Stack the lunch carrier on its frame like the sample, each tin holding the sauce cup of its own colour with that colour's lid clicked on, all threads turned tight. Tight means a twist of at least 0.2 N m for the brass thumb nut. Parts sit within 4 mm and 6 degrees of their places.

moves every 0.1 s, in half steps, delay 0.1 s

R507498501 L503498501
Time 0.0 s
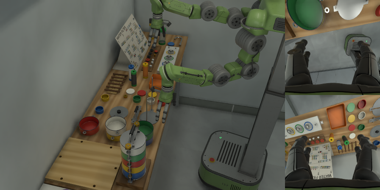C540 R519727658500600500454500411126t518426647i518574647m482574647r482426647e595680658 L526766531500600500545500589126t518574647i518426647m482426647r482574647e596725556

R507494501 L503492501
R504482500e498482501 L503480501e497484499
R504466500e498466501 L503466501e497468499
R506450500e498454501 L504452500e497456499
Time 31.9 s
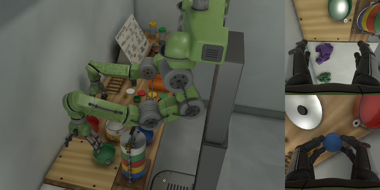C540 R428791579500600500421500439040t519473646i518529646m482530646r482471646e505721568 L430747458499600500596501474126t519574647i518426647m482426647r482574647e503710464

R547468461
R569456441
R581446430
R590444424
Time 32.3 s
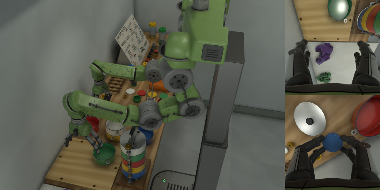C540 R439783570499600500421500439040t519473646i518529646m482530646r482471646e519726563 L430747458499600500596501474126t519574647i518426647m482426647r482574647e503709464

R590450426
R594458424
R598466423
R601480426
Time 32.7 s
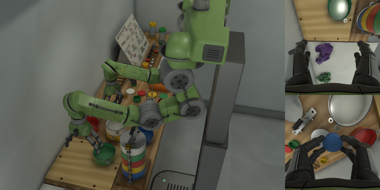C540 R458773553499600501421499439040t519473646i518529646m482530646r482471646e536727560 L430747458499600500596501474126t519574647i518426647m482426647r482574647e503709464

R604492427
R603512425e576500510
R599530425e566504518
R590548426e552514522
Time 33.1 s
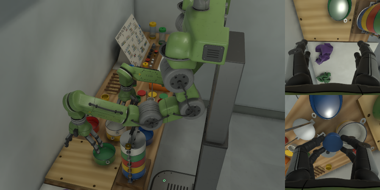C540 R480773537499600501421500439040t519473646i518529646m482530646r482471646e553728562 L430747458499600500596501474126t519574647i518426647m482426647r482574647e503709464

R579560430
R561556444
R540542462
R520524481
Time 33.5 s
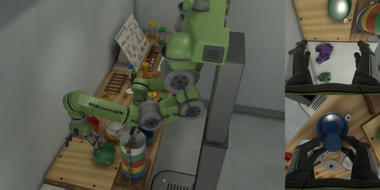C540 R494784523500600501421500439040t519473646i518529646m482530646r482471646e558732566 L430747458499600500596501474126t519574647i518426647m482426647r482574647e503710464

R508508494
hold
hold
R501520497t500507498i499492498
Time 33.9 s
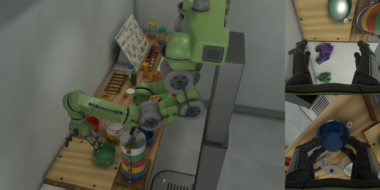C540 R496786522500600500421500439040t519473646i518529646m482530646r482471646e558733566 L430747458499600500596501474126t519574647i518426647m482426647r482574647e503710464

R500540496t500506499i499493499m499492499r499508499
R501548497t500505499i499494499m499493499r499507499
R502544499i499495499m499494499r499506499
R503534501t499504499
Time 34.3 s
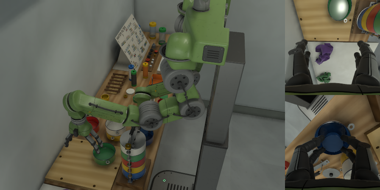C540 R495794521500600500421500439040t519473646i518529646m482530646r482471646e558735566 L430747458499600500596501474126t519574647i518426647m482426647r482574647e503710464

R503522501r499505499
R503512501m499494499
Rt500504499i499495499m499495499
hold
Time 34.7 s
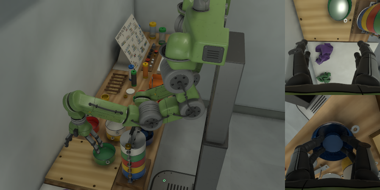C540 R495799521500600500421500439041t519472646i518529646m482530647r482471646e558736566 L430747458499600500596501474126t519574647i518426647m482426647r482574647e503710464

hold
R503498501t500502500i500498500m500497500r500502500
R503496501t499500500i500499500m500499500r500500501
Rt500499500i500501500m500501500r500499500
R502496499t500498500i500502500m500502500r500499500
Rt500498500i500503500m500502500r500498500
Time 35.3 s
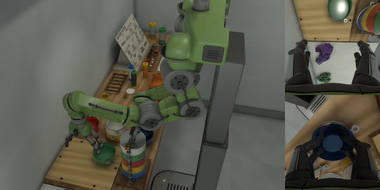C540 R495798521500600500421500439043t519471647i518530647m482532647r482470647e558735566 L430747458499600500596501474126t519574647i518426647m482426647r482574647e503710464

R503496501t500497500i500503500m500503500r500497500
Rt500496500i500503500m500503500r500496500
Rm500501500r500498500
Rr500499500
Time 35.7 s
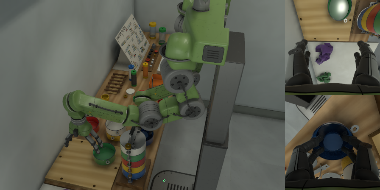C540 R495798521500600500421500439050t519467647i518534647m482534647r482467647e558735566 L430747458499600500596501474126t519574647i518426647m482426647r482574647e503710464

Rr500499500
R502496499t499503500i500497500m500497500r500503500
R500472500
R495444504500504500500t500504499i500494499m500494499r500506499
R475424519500522500500t500501500i500499500m500499500r500501500
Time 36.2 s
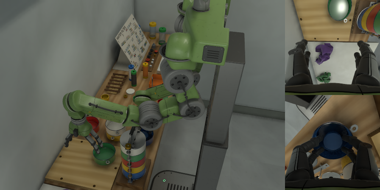C540 R495794521500600500420500439047t518469647i518532647m482532647r482469647e558734566 L430747458499600500596501474126t519574647i518426647m482426647r482574647e503710464

R453416533500542500500t500504499i500495499m500495499r500505499
R433420547502560499500t500500501i500500501m500500501r500499500
R422430563502570499500
R429452579502572499500t500499500m500501500
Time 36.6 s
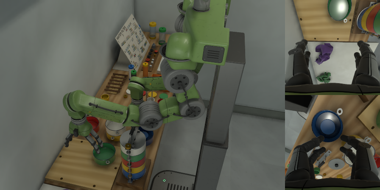C540 R484777529500600500405500470042t518471647i518529646m482529647r482471646e550731561 L430747458499600500596501474126t519574647i518426647m482426647r482574647e503710464

R448476593502570499500
R481500601503558501500
R515518600501542502500
R541538600501526502500e555506508
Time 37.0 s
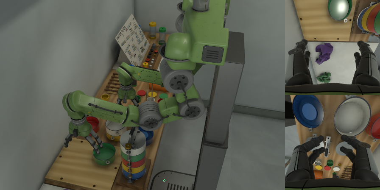C540 R475773549500600500401500516043t518471646i518530647m482529646r482470646e550731561 L430747458499600500596501474126t519574647i518426647m482426647r482574647e503710464

R554552594503512501500e564506502
R550548573
R536536550502502499500
R518520527
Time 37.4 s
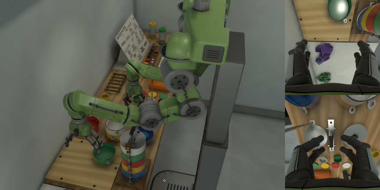C540 R485783567500600499403500525043t518470646i518530647m482529646r482470646e561733561 L430747458499600500596501474126t519574647i518426647m482426647r482574647e503710464

hold
hold
hold
hold
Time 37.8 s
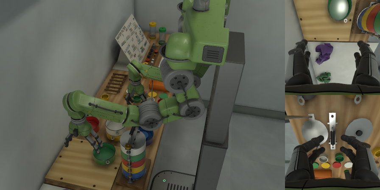C540 R486784569500600500403500525043t518470646i518530647m482529646r482470646e561733560 L430747458499600500596501474126t519574647i518426647m482426647r482574647e503710464

hold
R502524499t500504500i500494499m500496500r500504500
R502548499
R500548500501500502500t500504500m500496500r500504500
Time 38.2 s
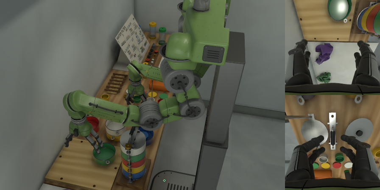C540 R486788569501600500403501525039t518473646i518527647m482528646r482472646e562734560 L430747458499600500596501474126t519574647i518426647m482426647r482574647e503710464

R502538499t500504500i500495500m500496500r500504500
R502520499t500504500m500496500r500504500
R504506500t500504500i500496500m500496500r500504500
Rt500504500i500496500m500496500r500504500
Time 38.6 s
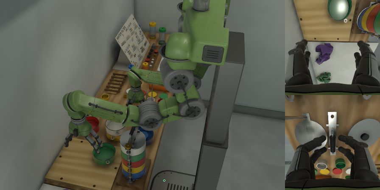C540 R486795569500600500403500525028t518478646i518522646m482523646r482476646e563735560 L430747458499600500596501474126t519574647i518426647m482426647r482574647e503710464

Rt500504500i500496500m500496500r500504500
Rt500504500i500496500m500496500r500504500
Rt500504500i500496500m500496500r500504500
Rt500504500i500496500m500496500r500504500
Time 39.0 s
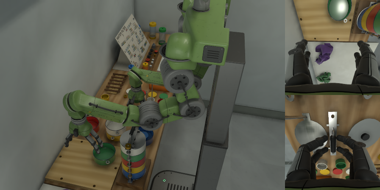C540 R486795569500600500403500525019t518483646i518517646m482518646r482481646e563735560 L430747458499600500596501474126t519574647i518426647m482426647r482574647e503710464

Rt500504500i500496500m500496500r500504500
Rt500504500i500495500m500496500r500504500
Rt500499500i500501500m500495500r500504500
Rt500501500i500499500m500499500r500500501
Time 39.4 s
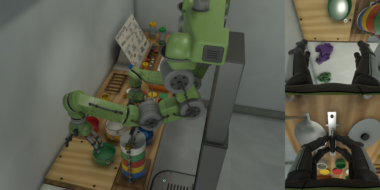C540 R486795569500600500403500525013t518486647i518515647m482515647r482485646e563735560 L430747458499600500596501474126t519574647i518426647m482426647r482574647e503710464

Rt500506498i500491497m500493497r500506498
Rt500512495i500483493m500486494r500514494
Rt500515493i500479490m500481491r500520490
R502496499t500514494i500480491
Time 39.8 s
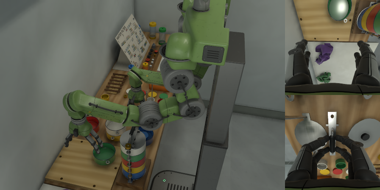C540 R486795569500600500403500525010t518487646i518513646m482513646r482486646e563735560 L430747458499600500596501474126t519574647i518426647m482426647r482574647e503710464

R502486499r500518492
R498470501
R488448503
R473428507
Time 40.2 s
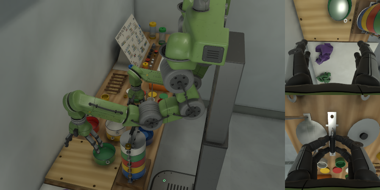C540 R485791569500600500403500525010t518487646i518513646m482513646r482487646e561734561 L430747458499600500596501474126t519574647i518426647m482426647r482574647e503710464

R446420511
R422422515
R402440519
R390464522
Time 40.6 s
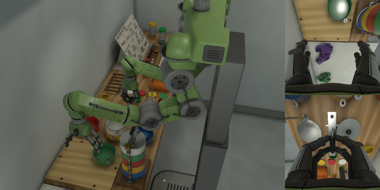C540 R472774572500600500403500525010t518487646i518513646m482513646r482487646e543730563 L430747458499600500596501474126t519574647i518426647m482426647r482574647e503710464

R385494521
R390524522
R402554519
R417572515e431492511
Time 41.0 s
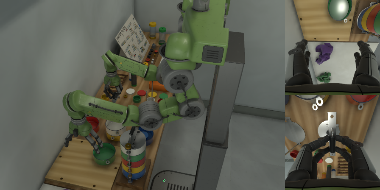C540 R447776577501600500403501525010t518487646i518513646m482513646r482487646e519728566 L430747458499600500596501474126t519574647i518426647m482426647r482574647e503710464

R444578510500498504500
R468574507
R488556503500500504500
R500536500
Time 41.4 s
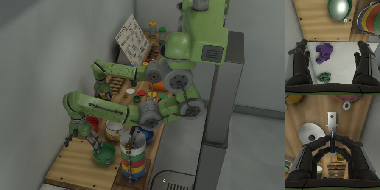C540 R435792579501600500403501524010t518487646i518513646m482513646r482487646e512727568 L430747458499600500596501474126t519574647i518426647m482426647r482574647e503710464

R506518498
R504504498
R502500499
hold
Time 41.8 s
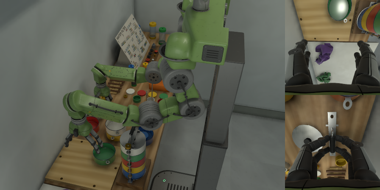C540 R436795579500600500403500525010t518487646i518513646m482513646r482487646e512728567 L430747458499600500596501474126t519574647i518426647m482426647r482574647e503710464

Rt500510496i500485494m500487495r500513495 L502498506500502500500
Rt500503498i500495498m500495498r500505498 L506498526500508500500
Rt500499500i500501500m500501500r500499500 L511500554500518500500
Rt500499500i500501500m500501500r500499500 L517498584500530500500
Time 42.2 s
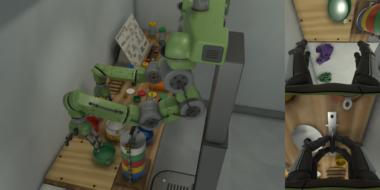C540 R435795579500600500403500525011t518486646i518514646m482513646r482486646e512728567 L430747461499600500595501469126t519574647i518426647m482426647r482574647e504710465

Rt500499500i500502500m500502500r500499500 L521498608500538500500
R503498501t500498500i500502500m500502500r500498500 L523498618500540500500
R503492501t500494500i500506500m500505500r500495500 L524500620502540499500
R503468501t500489500i500511500m500511500r500489500 L520498617502540499500
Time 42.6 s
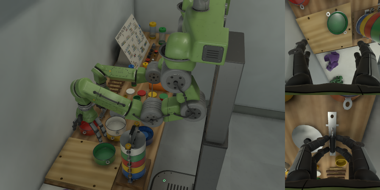C540 R436795579500600500403500525017t518484646i518517647m482516646r482484646e512728567 L434747485500600499583500444126t519574647i518426647m482426647r482574647e506710471

R501442502t500486500i500514500m500515500r500485500e498494501 L519498609502538499500e491492530
R499424509t500489500i500511500r500489500e491484504 L517498584502530499500e493494525
R493414520e482474509 L512498556502520499500e492498516
R484406546e483480507 L507498527e495498509
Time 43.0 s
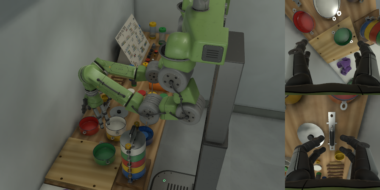C540 R435782580499600500403499524045t518469647i518530647m482530646r482470646e511725568 L438747506500600499567499425126t519574647i518426647m482426647r482574647e505709476

R477406566 L503500507
R477422564
R483446548
R493474525 L502500499500502500500
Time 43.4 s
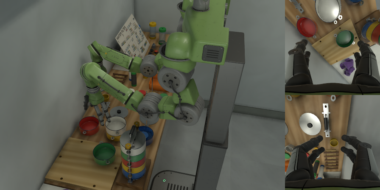C540 R431764593499600500403499524048t518468646i518532647m482532646r482469646e504718574 L438747508500600500565500424126t519574647i518426647m482426647r482574647e505709477

R501490508
hold
hold
hold
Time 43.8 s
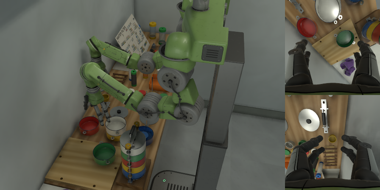C540 R430762595500600500403500525048t518468646i518532647m482532646r482469646e503717575 L438747508500600500564500423126t519574647i518426647m482426647r482574647e505709477

hold
R499500498
hold
R503498497
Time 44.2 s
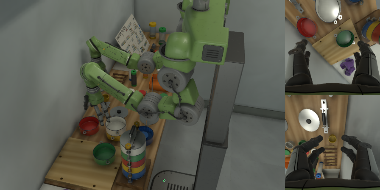C540 R430762595500600500403500525048t518468646i518532647m482532646r482469646e503717575 L438747508500600500564500423126t519574647i518426647m482426647r482574647e505709477

Re499482498
hold
hold
B497499500
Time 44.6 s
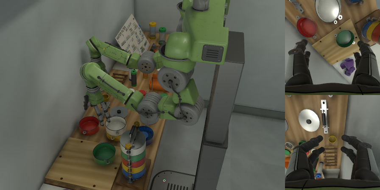C540 R430762594500600500403500525048t518468646i518532647m482532646r482469646e503716575 L438747508500600500564500423126t519574647i518426647m482426647r482574647e505709477

L502498499 B488495500
B475490500
B462486500
B452482500
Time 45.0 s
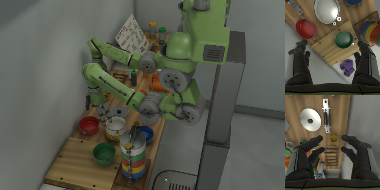C540 R436763595500600500403500525048t518468646i518532647m482532646r482469646e514716576 L444748508501600500564499423126t519574647i518426647m482426647r482574647e516709477

B446480501
B443479501
B443479500
B448481500
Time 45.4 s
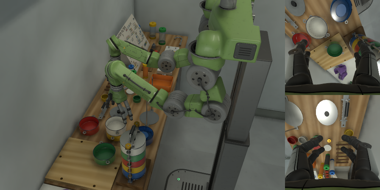C540 R464762597499600500403499524048t518468646i518532647m482532646r482469646e540716578 L473747511500600500564500423126t519574647i518426647m482426647r482574647e541709480

B456484500
B466487500
B477491500
hold
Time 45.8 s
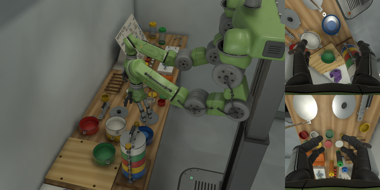C540 R483762600499600500403499524048t518468646i518532647m482532646r482469646e556716580 L491747513500600500564500423126t519574647i518426647m482426647r482574647e557709482

hold
hold
hold
hold
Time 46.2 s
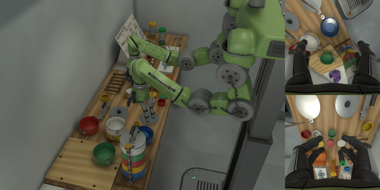C540 R482763599500600500403500524048t518468646i518532647m482532646r482469646e556716580 L491748513501600500564499423126t519574647i518426647m482426647r482574647e557709482

hold
hold
hold
hold
